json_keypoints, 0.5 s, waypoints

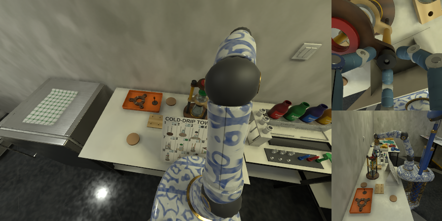R 525 -34 317, 0 1 -100, -84 -54 0, 34, tips 0 -26 146, 22 11 146, -20 13 146. Base. Head 8 53. Camera 13 161 774, 59 8 -80, 14 -99 0
{"arm": {"points": [524.7, -35.1, 437.0, 547.6, -19.9, 317.1, 502.2, -48.9, 316.8], "thumb": [0.0, -26.1, 146.2], "index": [22.5, 11.4, 146.2], "middle": [-19.6, 13.0, 145.9]}, "base": [0.0, 0.0, 0.000], "head": [0.140, 0.927]}

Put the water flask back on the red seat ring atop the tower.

{"arm": {"points": [525.5, -37.8, 461.5, 550.3, -21.5, 341.6, 501.1, -52.9, 341.3], "thumb": [0.0, -27.3, 146.1], "index": [24.1, 13.5, 146.9], "middle": [-22.9, 14.2, 146.7]}, "base": [0.0, -0.1, 0.000]}
